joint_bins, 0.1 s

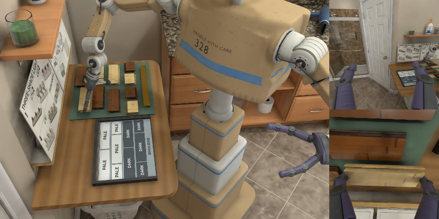R joints 51 72 -88 96 -44 -33 57, 335 -531 46, 26 -24 -94, 68 74 0, 126, tips 0 -86 139, 0 86 139. L joints -3 52 53 113 -75 32 155, 370 376 468, 65 -76 -7, -76 -65 2, 126, tips 0 75 146, 0 -74 147. Torso joints 653. Base. Camera 952 497 1119, -54 -46 -71, -66 75 1

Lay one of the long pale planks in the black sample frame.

131 117 131 131 113 120 143 255 128 128 128 128 128 128 128 128 128 128 128 128 128 255 128 128 128 128 128 128 128 128 128 128
